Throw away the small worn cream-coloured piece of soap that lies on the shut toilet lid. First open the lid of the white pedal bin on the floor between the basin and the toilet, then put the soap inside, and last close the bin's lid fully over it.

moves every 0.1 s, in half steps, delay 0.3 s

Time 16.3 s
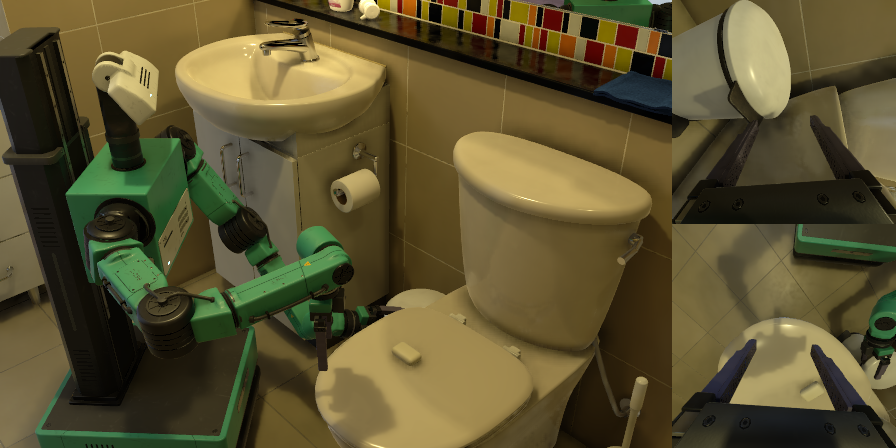C531 R485735522500600500507500600080e427681482 L532790608589532531533406502077e434727625

R502500501
L498508501495498503497
L492502498493492504500
L479496494490484508483
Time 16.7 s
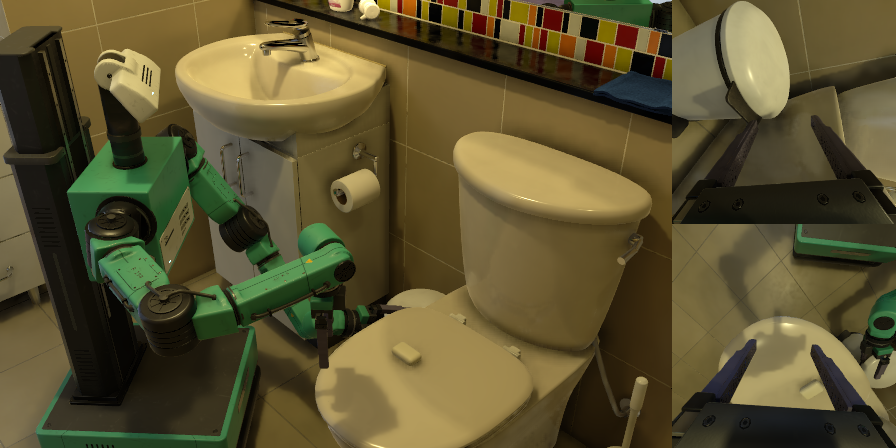C531 R485734522500600500507500600080e427681482 L533789608589532531534406502078e434727625

L464484488489478510500
L456472495489476512489
L446472494489476512500
L445476496491478510500
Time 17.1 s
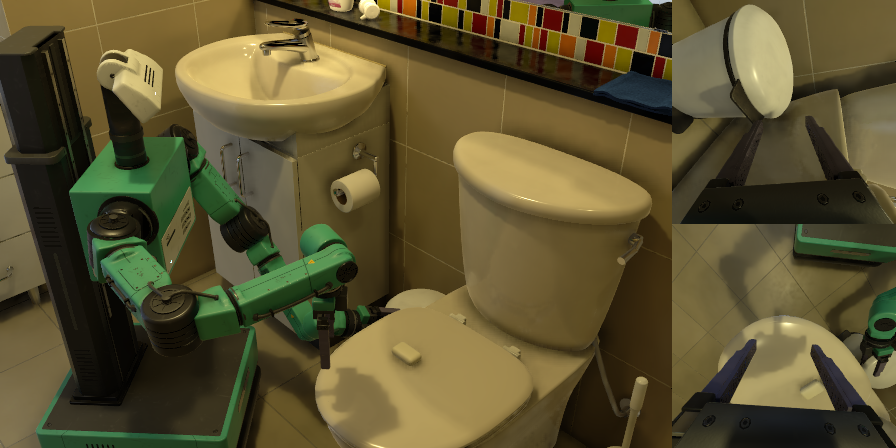C531 R486734522500600500507500600080e427681482 L530789607585538537537408509061e433728627

L450480495494482507500
L464488497497486505500
L484494500
L496498499500498500497
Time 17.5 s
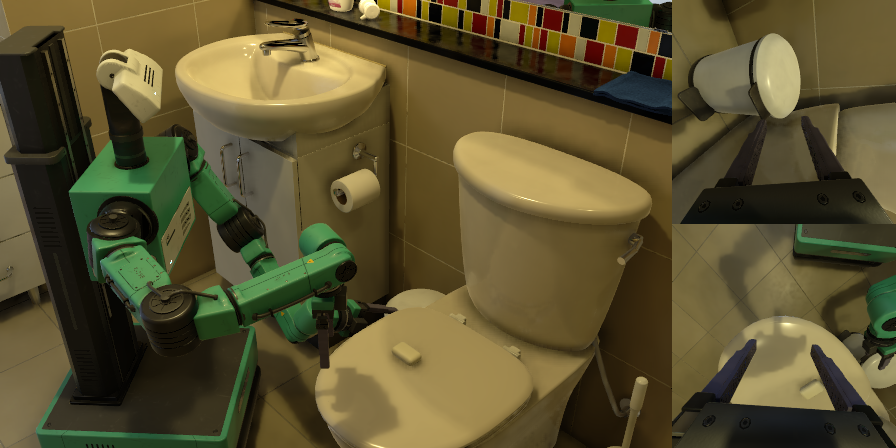C531 R486734522500600500507500600080e426681482 L519784605575547546542412522050e430730629

hold
hold
hold
hold
